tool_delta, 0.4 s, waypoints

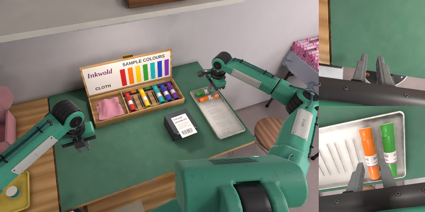R 311 854 786, 0 100 -1, -35 0 94, 30. L -251 750 390, 0 100 -1, 93 0 37, 18. Camera 913, 3 78 62, 100 -4 0

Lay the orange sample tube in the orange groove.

R508499518499499499503 L500500500500500500500
